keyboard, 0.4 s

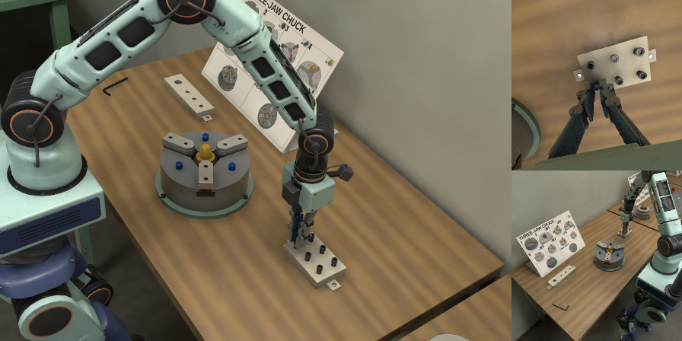R 172 991 922, 1 100 0, 55 0 -83, 11. Base. Camera 1049, 5 66 75, 100 -8 0

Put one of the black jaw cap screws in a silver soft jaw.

> a9 r67 w12 q24 x11
